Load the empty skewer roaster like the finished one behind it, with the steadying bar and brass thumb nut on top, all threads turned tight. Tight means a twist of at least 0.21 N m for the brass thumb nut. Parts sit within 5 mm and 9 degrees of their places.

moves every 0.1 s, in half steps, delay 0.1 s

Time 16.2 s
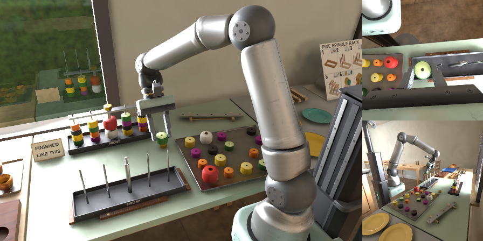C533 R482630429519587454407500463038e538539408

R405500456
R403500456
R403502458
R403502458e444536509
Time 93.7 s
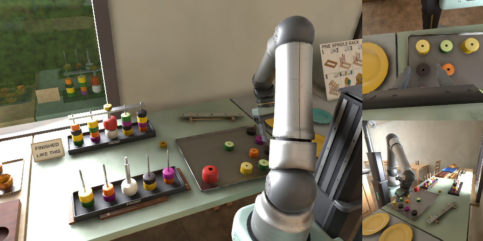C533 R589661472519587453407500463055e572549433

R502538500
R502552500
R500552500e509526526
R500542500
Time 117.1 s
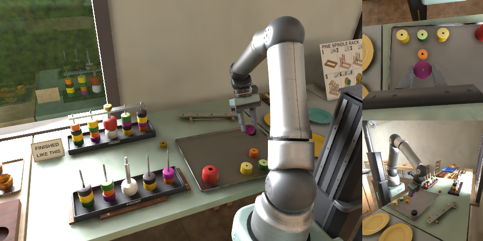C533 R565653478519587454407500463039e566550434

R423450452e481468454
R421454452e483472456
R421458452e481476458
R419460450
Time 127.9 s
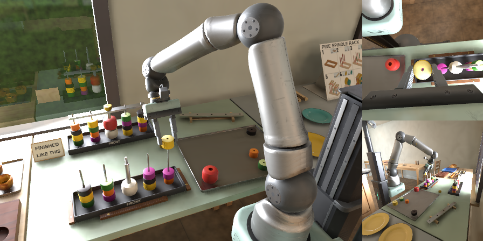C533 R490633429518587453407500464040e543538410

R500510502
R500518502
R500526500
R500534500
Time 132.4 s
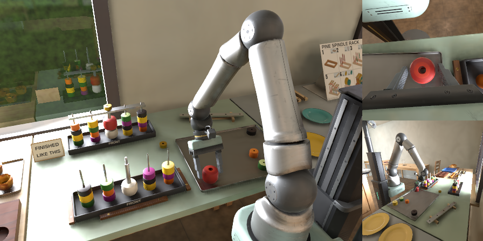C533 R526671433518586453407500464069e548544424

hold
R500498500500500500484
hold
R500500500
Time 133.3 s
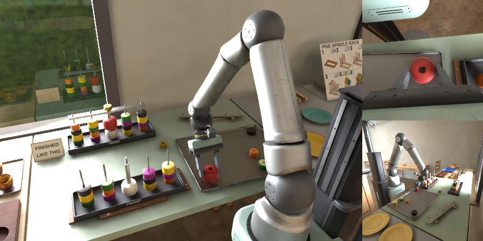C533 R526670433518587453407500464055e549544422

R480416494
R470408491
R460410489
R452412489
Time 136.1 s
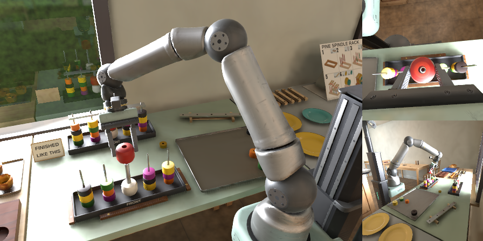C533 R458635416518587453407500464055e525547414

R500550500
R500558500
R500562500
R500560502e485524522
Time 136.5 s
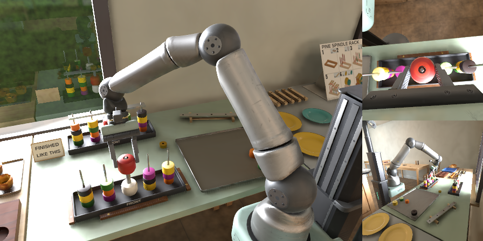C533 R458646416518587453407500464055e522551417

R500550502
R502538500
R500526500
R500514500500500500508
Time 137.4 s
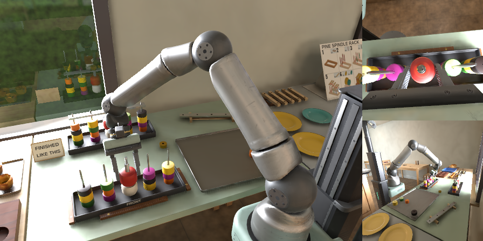C533 R458658416518587453407500464057e519556421

hold
hold
R496484508
R492464518
R489442532
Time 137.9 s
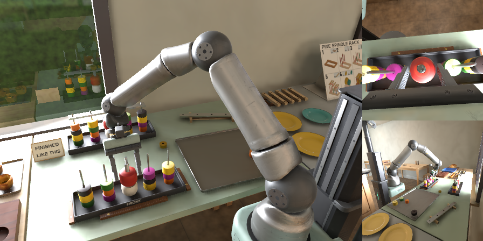C533 R458657417518587453407500464063e519556421

R485424542
R483412546
R485412546e508498506
R501414550
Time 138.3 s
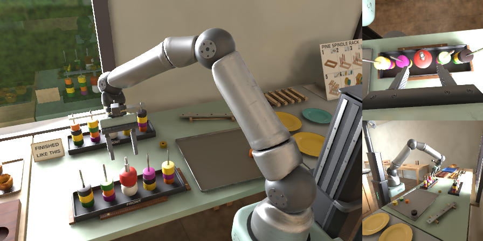C533 R455641425518587453407500464063e520554420

R523420551
R553438547
R577460540
R593480532
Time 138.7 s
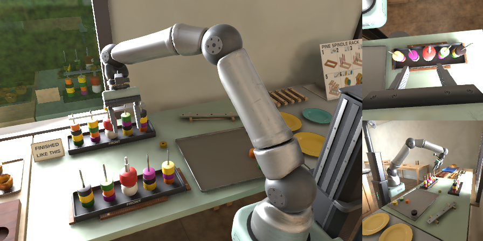C533 R460624436518587454407500464063e526551421

R599496528
R601508526e558472489
R599516526
R599520526
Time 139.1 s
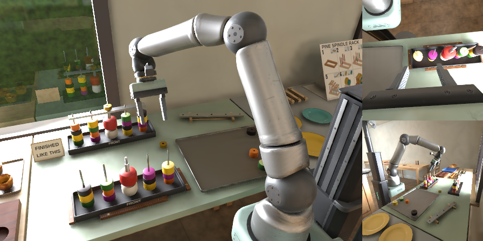C533 R481622443518587453407500464063e539543418

R599520526500500500484
R597522526
R597524528
R597526526
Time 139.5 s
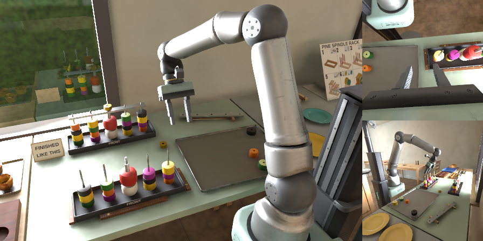C533 R503627448517587453407499464047e548539415

R597528526e534496501
R595530526e534498505
R597530526e528498505
R595530524e526500507
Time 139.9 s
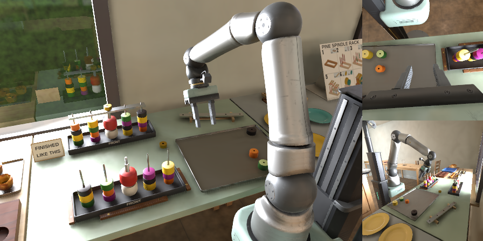C533 R524633454517587453407499464047e555538414

R593532526e526504511
R595536526e526508515
R593538526e526510519
R591542524e525512525
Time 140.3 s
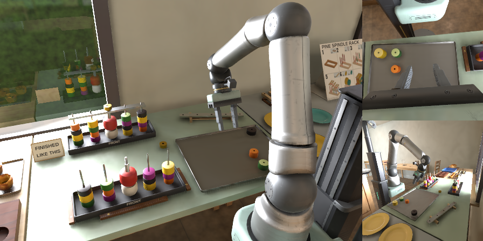C533 R545641460518587453407499464047e561539417

R589546524e525516529
R581554522e525520535
R571560520e525524537
R546554513
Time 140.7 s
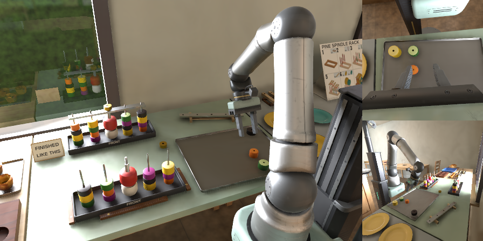C533 R565651465518586453407499464047e567543424

R524542505
R508524502
hold
hold
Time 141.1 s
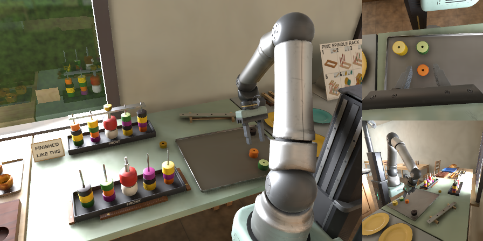C533 R572660467518587453407500464047e569547430

hold
R500518500
R502538500
R502552500
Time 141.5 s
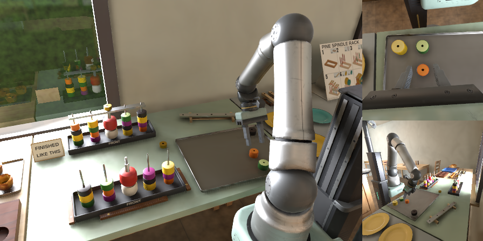C533 R572663467518587453407500464047e569547430

R500552500
R500542500
R500528500
hold
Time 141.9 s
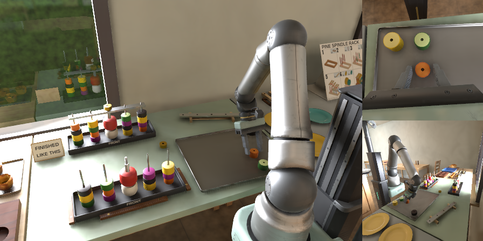C533 R572673467518586453407500464047e569552436

hold
R500500500
hold
R500500500500500500483
hold
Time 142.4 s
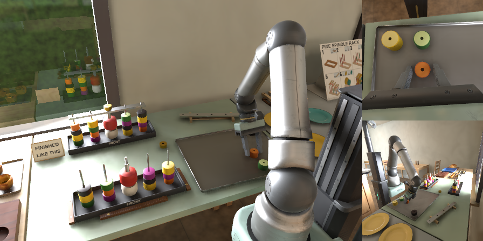C533 R572674467518587453407500464047e569553437

hold
hold
R500496500
R500480500e506490488
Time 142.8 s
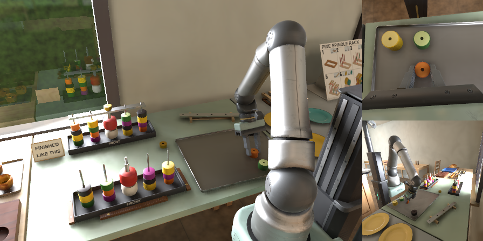C533 R572674467518587453407500464033e569553437

R496462498e505480476
R484440492e495468462
R468424485e487460452
R441430473e479462450
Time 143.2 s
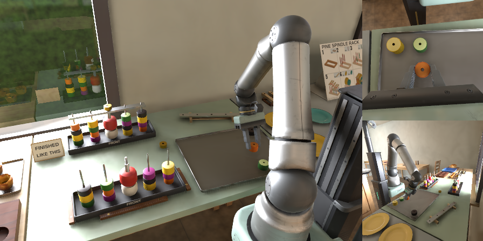C533 R569664466518587454407500464033e569549432

R421444466e473470455
R411454462e469474461
R409458460e471478465
R409460460e473482467
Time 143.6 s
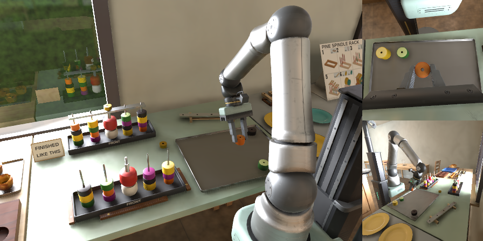C533 R552651458518587454407500464033e563541422

R409460460500500500500e475486469
R407462460
R407464460
R407466460
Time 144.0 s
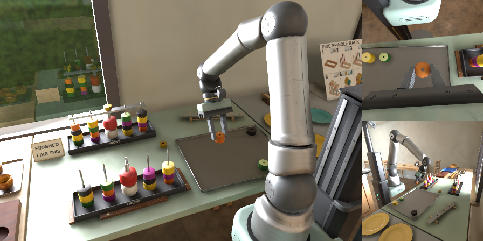C533 R531643449519587454407501463033e558538414

R405468460
R405472460
R405474458
R403476458e474506503
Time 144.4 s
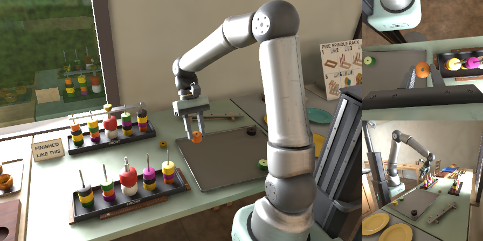C533 R510636440519587454407500463033e551537410

R403480458
R405484458
R403484456
R401488456
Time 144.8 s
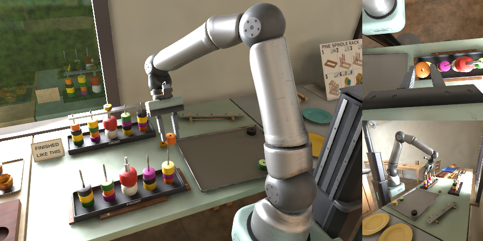C533 R489632431519587454407500463033e544538411

R401492458
R401494458e450526517
R403496458e448530517
R403498458
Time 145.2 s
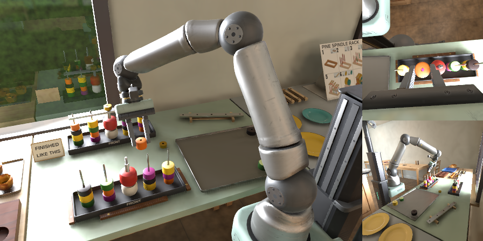C533 R467630421519587454407501463033e533543413

R401500456
R401504456
R401506456
R403506458
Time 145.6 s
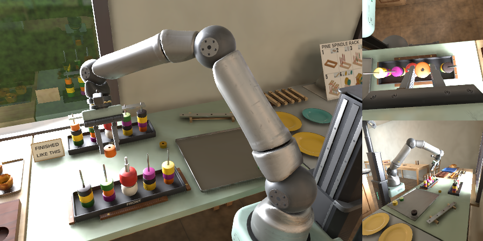C533 R445630412519587454407501463033e519551415

R409510462
R433514470e448546497
R458516481
R482508492
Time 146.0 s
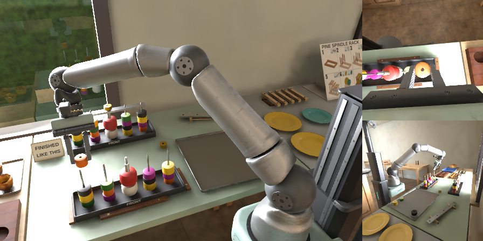C533 R428632404519587454407501463033e505562413

R494502498
hold
hold
R502506500
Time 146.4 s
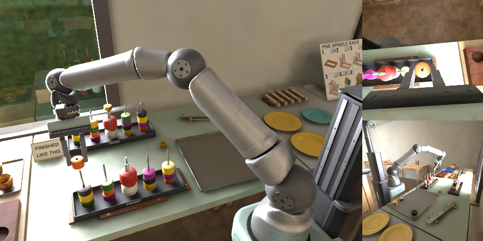C533 R426633404518587454407500464033e503564413

R502510500
R500518500
R500526500
R500534500
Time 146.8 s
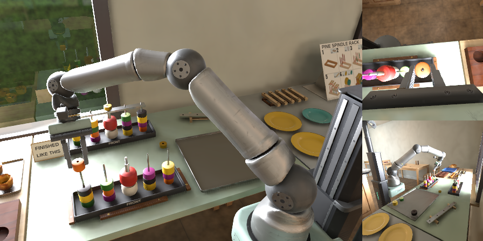C533 R426636404518587454407500464033e502565413

R500540500
R500550500
R500556500
R500550500
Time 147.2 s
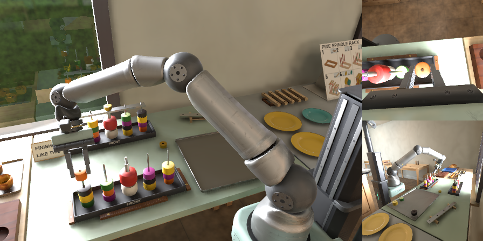C533 R427646404518587454407500464033e501567415

R500540500
R500524500
R500514500500500500510
R500506500500500500508
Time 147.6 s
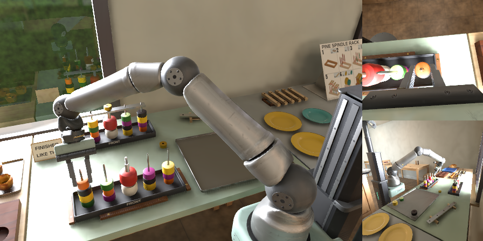C533 R426653403518587454407500464033e499570416

hold
hold
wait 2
R498482506
R496460510
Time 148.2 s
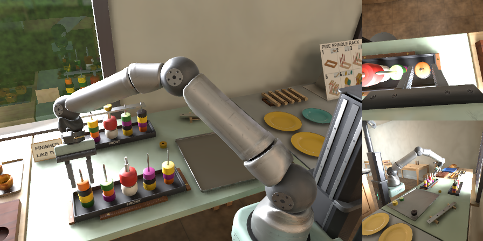C533 R426654404518587454407500464041e499571416

R494432518e510488502
R499414524
R531422529
R567442532
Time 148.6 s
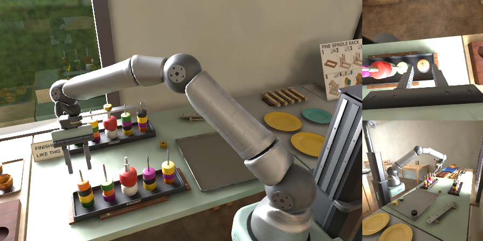C533 R426640407518587454407500464041e501568416

R591462536
R597478534
R601488530e576446502
R603492530e576452498
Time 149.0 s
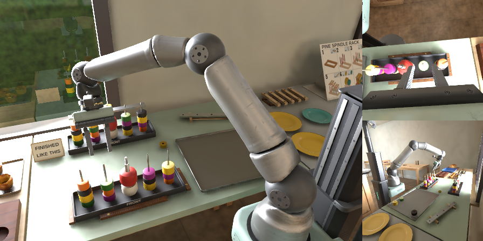C533 R443631415518587454407500464041e516554416

R605494529
R603498528
R603500528
R603502528
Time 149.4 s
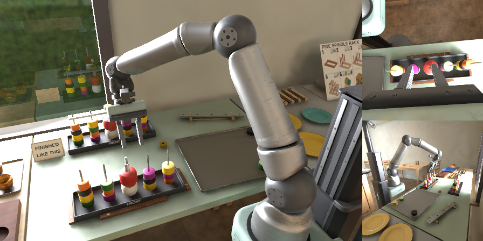C533 R466630421518587454407500464041e532544414

R603504530
R603506530500498498514e552476481
R603508528e550480483
R603510528500500500500
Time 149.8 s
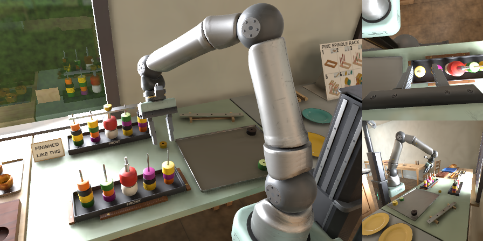C533 R489631427518587454407500463056e544537409

R603514528
R603516528
R601518528
R601518528
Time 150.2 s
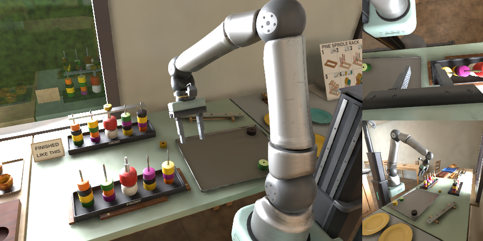C533 R512634433518587453407499464055e553534404

R601520528
R601524528
R599526528
R601526528e526504515
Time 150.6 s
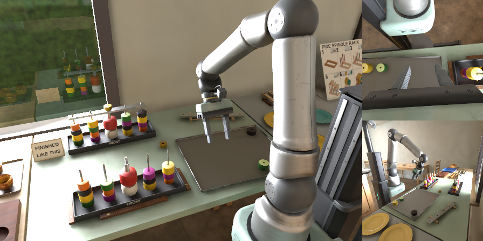C533 R535639439518587453407499464055e558533403

R599528528e529506521
R599530526e527508523
R599532526
R599532528
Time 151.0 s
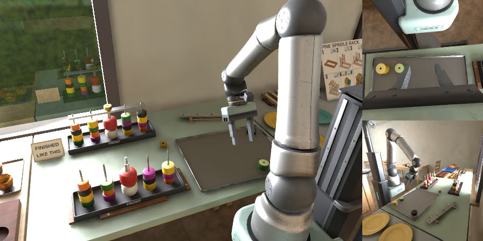C533 R557645445518587453407499464055e564534407

R597534528
R597534526
R595536526
R589538524e537524539
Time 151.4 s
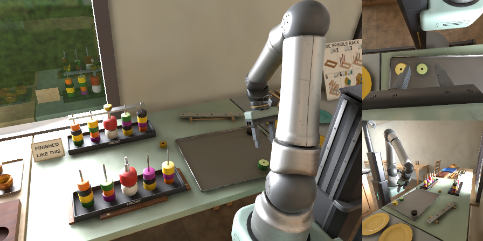C533 R579652451518587453407499464055e570537414

R564534518
R540526511
R518514506
hold
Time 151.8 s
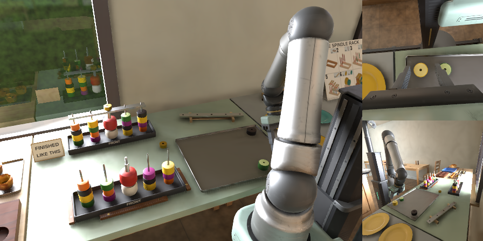C533 R593660455518587453407500464055e576542422

hold
hold
R500518500
R502538502
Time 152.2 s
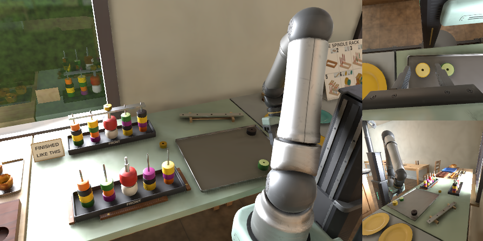C533 R594660455518587454407500463055e576542422

R502552502
R502552500
R500542498
R500528500
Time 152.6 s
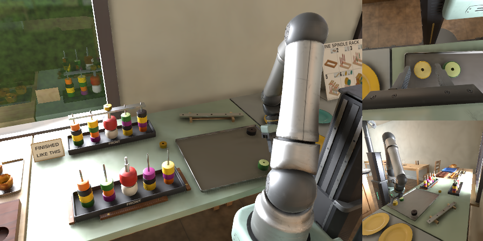C533 R594670455518587453407500463055e577547429

hold
R500502500
R500500500
hold
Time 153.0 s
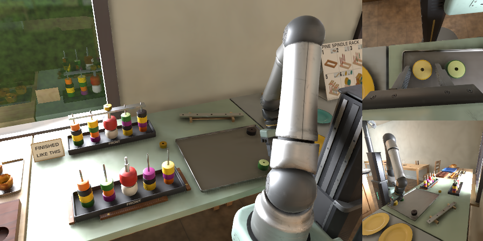C533 R594674455518587454407500463055e577549431

R500500500500500500482
hold
hold
hold
R500496500
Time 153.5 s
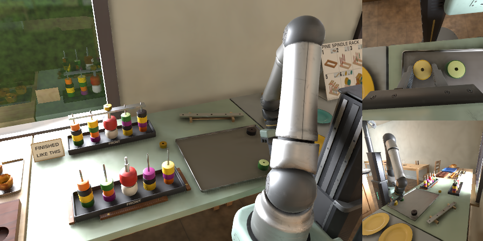C533 R594674455518587454407500463040e577549431

R500480500
R498462500
R484438496e493468458
R464424489e485460444
